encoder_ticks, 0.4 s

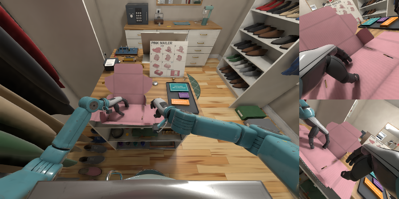R joints 46 33 -73 128 3 -74 72, 424 -25 102, 25 24 -94, 92 24 30, 31, tips 15 24 124, 21 70 125, 4 70 126. L joints 19 25 -18 101 45 -62 9, 490 159 20, -5 -37 -93, -95 30 -7, 46, tips 17 -16 124, 21 -77 126, 4 -77 125. Torso joints 361. Base. Head 0 50. Camera 126 0 553, 64 0 -76, 0 -100 0
2573,2424,1218,3505,2080,1203,2869,31,15,24,124,21,70,125,4,70,126,2263,2338,1846,3193,2564,1338,2146,46,17,-16,124,21,-77,126,4,-77,125,361,0,0,2048,2047,2616

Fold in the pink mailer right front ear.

2428,2403,1199,3512,1841,1128,3017,32,15,24,125,21,70,125,4,70,126,2255,2334,1844,3184,2559,1350,2141,45,13,-18,124,21,-77,126,3,-78,126,360,0,0,2048,2046,2616
